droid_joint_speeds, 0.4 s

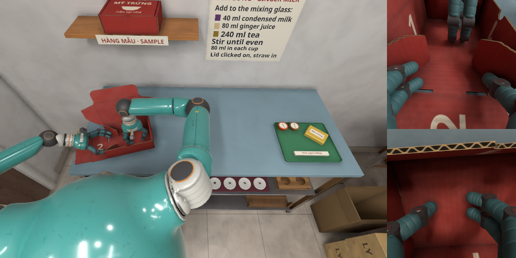R joints 89 42 -72 100 78 -86 -16, 463 -61 19, 1 0 -100, -3 100 0, 38, tips 0 -28 146, 12 27 146, -12 27 146. L joints 60 63 -59 99 129 -40 15, 468 76 28, 3 -87 -49, -100 -4 1, 82, tips 0 50 146, 12 -51 147, -12 -46 147. Torso joints 438. Base. Camera -121 -193 833, 57 -16 -80, -24 -97 2

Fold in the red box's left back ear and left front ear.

[0.00, 0.00, 0.00, 0.00, 0.00, 0.00, 0.00, 0.69, 0.000, 0.000, 0.000, 0.000, 0.000, 0.000, 0.000, 0.000, 0.000, 0.01, -0.02, -0.01, 0.00, -0.02, 0.02, 0.03, 0.51, 0.000, -0.024, -0.002, 0.000, 0.022, -0.003, 0.000, 0.021, -0.002, 0.000, 0.000, 0.000, 0.000]
